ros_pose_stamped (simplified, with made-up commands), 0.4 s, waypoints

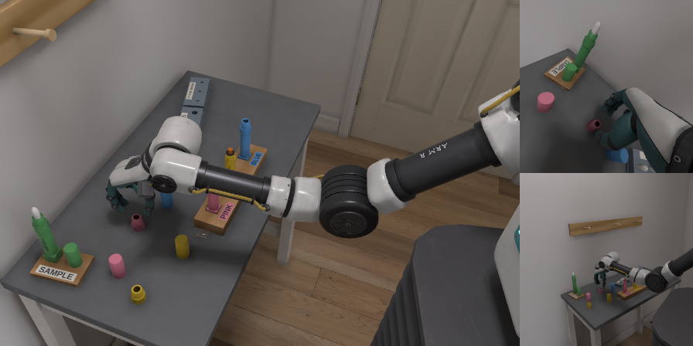R 657 -275 67, 0 0 -100, 98 -17 0, 39, tips 14 20 124, 24 74 125, 6 74 125, -10 40 66, -21 40 59. Base. Camera 377 353 833, 3 -71 -71, -99 -10 5
pose: {position: {x: 0.6566, y: -0.2754, z: 0.0674}, orientation: {x: 0.766, y: 0.643, z: -0.001, w: 0.000}}
gripper: {position: 0.0391}
thumb: {thumb_x: 0.0145, thumb_y: 0.0199, thumb_z: 0.1244}
index: {index_x: 0.0242, index_y: 0.0739, index_z: 0.1252}
middle: {middle_x: 0.0063, middle_y: 0.0741, middle_z: 0.1252}
ring: {ring_x: -0.0099, ring_y: 0.0403, ring_z: 0.0659}
little: {little_x: -0.0211, little_y: 0.0396, little_z: 0.0593}
base: {forward: 0.0000, left: 0.0000, turn_left: 0.000}

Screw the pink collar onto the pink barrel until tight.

pose: {position: {x: 0.6572, y: -0.2762, z: 0.0175}, orientation: {x: 0.766, y: 0.643, z: -0.001, w: 0.000}}
gripper: {position: 0.0389}
thumb: {thumb_x: 0.0143, thumb_y: 0.0193, thumb_z: 0.1247}
index: {index_x: 0.0243, index_y: 0.0738, index_z: 0.1253}
middle: {middle_x: 0.0063, middle_y: 0.0744, middle_z: 0.1252}
ring: {ring_x: -0.0100, ring_y: 0.0402, ring_z: 0.0650}
little: {little_x: -0.0215, little_y: 0.0396, little_z: 0.0587}
base: {forward: -0.0001, left: -0.0002, turn_left: 0.000}
